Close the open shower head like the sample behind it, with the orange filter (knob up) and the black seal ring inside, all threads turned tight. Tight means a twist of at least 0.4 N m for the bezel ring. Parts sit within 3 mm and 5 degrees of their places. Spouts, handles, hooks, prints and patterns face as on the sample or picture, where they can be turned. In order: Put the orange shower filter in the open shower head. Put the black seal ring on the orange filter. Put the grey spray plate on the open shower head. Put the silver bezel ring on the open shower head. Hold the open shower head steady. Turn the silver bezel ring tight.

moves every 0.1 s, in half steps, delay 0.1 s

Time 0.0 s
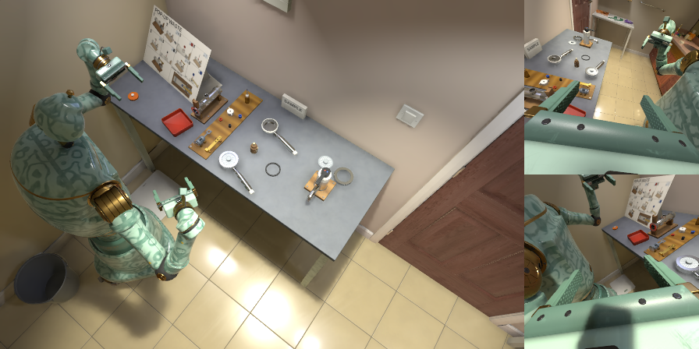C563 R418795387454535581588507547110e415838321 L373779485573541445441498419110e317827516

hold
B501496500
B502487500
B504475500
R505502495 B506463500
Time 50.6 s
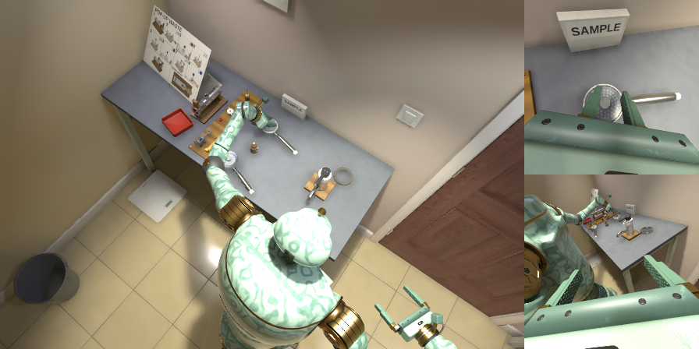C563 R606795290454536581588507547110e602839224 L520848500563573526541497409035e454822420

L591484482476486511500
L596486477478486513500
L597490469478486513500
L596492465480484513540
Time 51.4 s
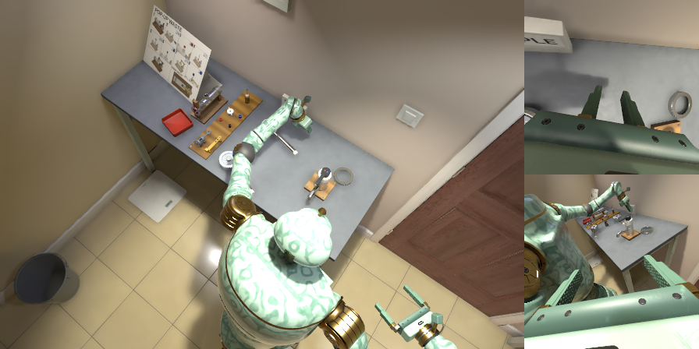C563 R606795290454536581588507547110e602838224 L561844486541590511563480425035e485811430

L576500436486482516540e566468501
L570500429487482518540e565470495
L565502422487480518500e564474491
L562502418489480519500e563478484
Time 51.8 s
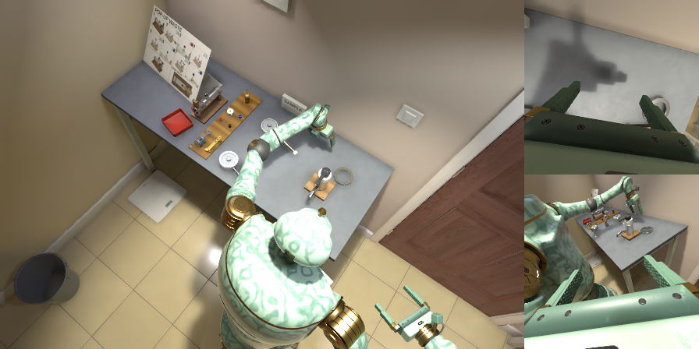C563 R606795290454536581588507547110e602838224 L578844471527596505576482437108e500804430

L554504413491482519500e559480484
L549504410491480519500e557480480
L543506411494480517500e555480479
L538508412496482518500
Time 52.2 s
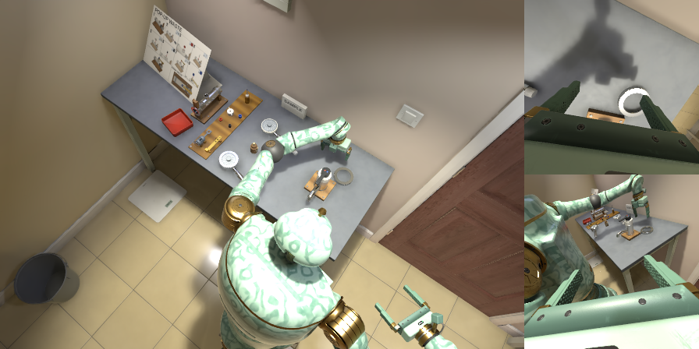C563 R606795290454536581588507547110e602838224 L590846452512599502587490451108e513800427

L527510425496484516500
L518510442498486514500e537490479
L509510467499492510500e524492485
L504506486e511498493
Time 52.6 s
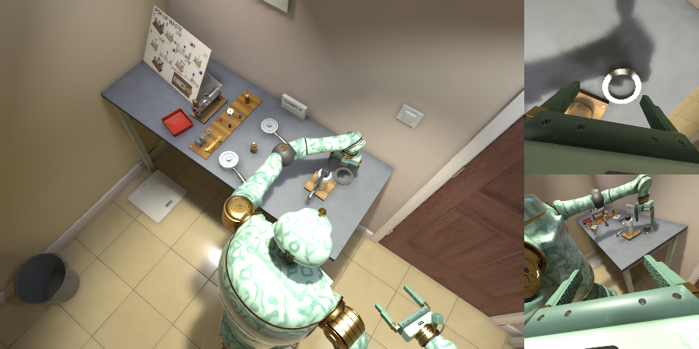C563 R606795290454536581588507547110e602838224 L595848437501600501592500462108e524797422

L501504496
L498502500500498500500
hold
hold
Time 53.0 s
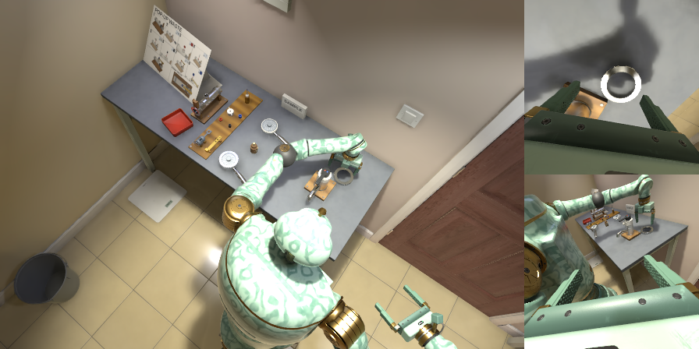C563 R606795290454535581588507547110e602838224 L596849436500600500593501463108e525797421

L502500498
L506506497
L513518494
L518530488
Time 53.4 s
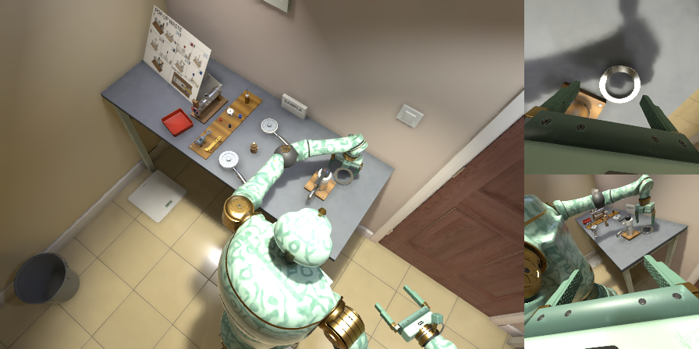C563 R606795290454536581588507547110e602838224 L597850436500600500593501463108e526797420

L516538488
L511542493
L506534497
L502524498
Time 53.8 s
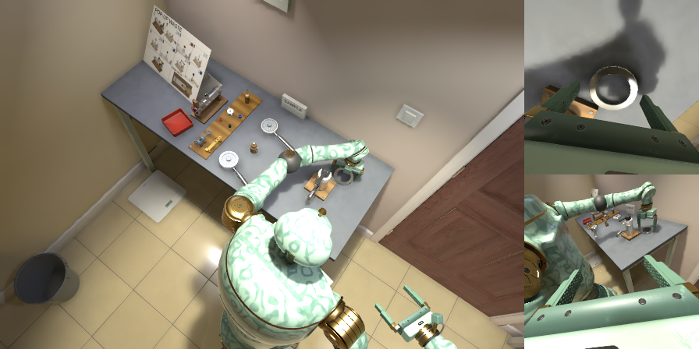C563 R606795290454536581588507547110e602838224 L600859434499600500593501463108e530801417

L500512500
L498506500
hold
hold
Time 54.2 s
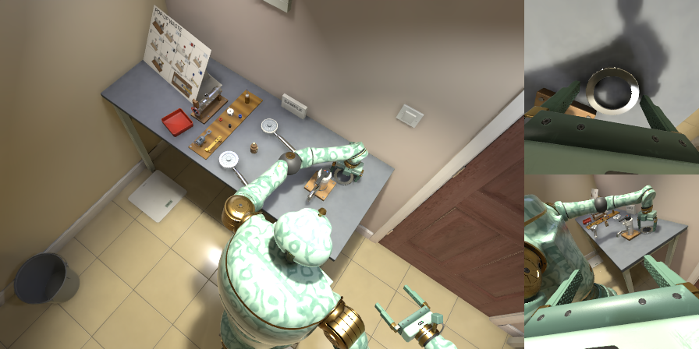C563 R606795290454536581588507547110e602838224 L600862434499600500593501463108e530803416

hold
L500500500498500500477
hold
hold
hold
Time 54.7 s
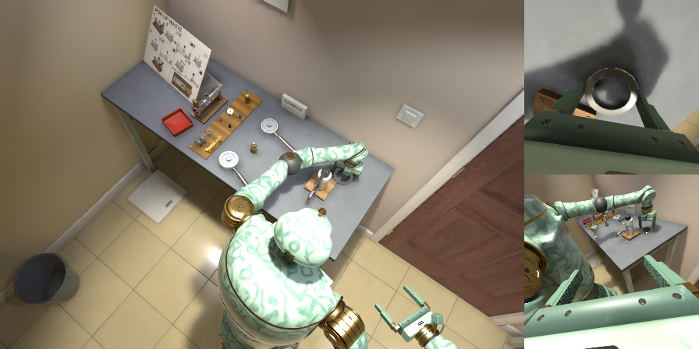C563 R606795290454535581588507547110e602838224 L600862434500600500593500463090e530803415

L498498498
L498494498500500500494
L500486500
L500472500
L500458500
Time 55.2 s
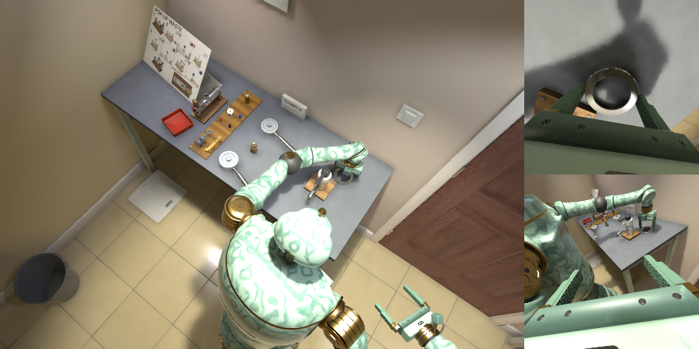C563 R606795290454535581588507547110e602838224 L600860434500600500593500463090e530802416

L498444500
L498444500
L500452500
L500468500
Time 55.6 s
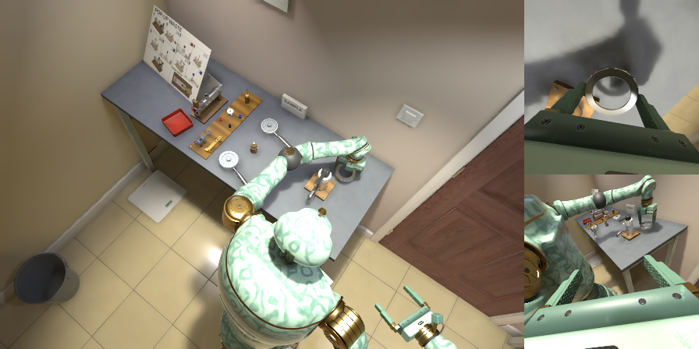C563 R606795290454535581588507547110e602838224 L600850434500600500593500463090e530796418

L498482500
L498492500
hold
hold
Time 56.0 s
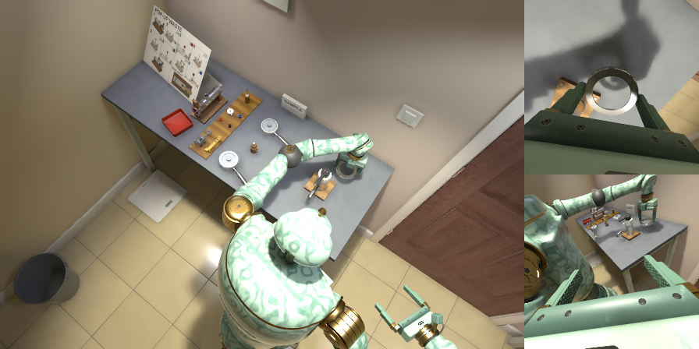C563 R606795290454535581588507547110e602838224 L600845434500600500593500463090e530794418

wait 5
B500502500
B499506500
L498500500 B497513500
B496520500
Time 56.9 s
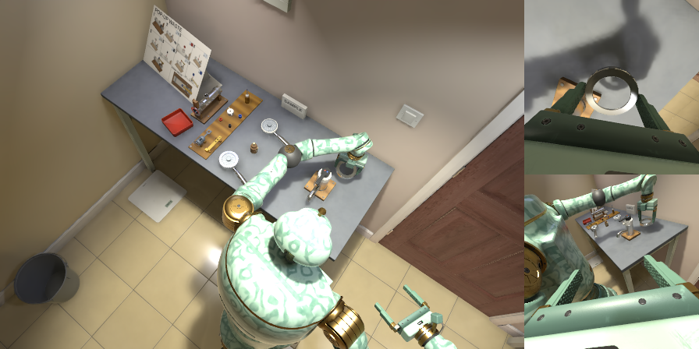C563 R605795291454535581588507547110e601838225 L599845434499600500593500463090e529794419

B495526500
B494532500
B492538500
B491543500
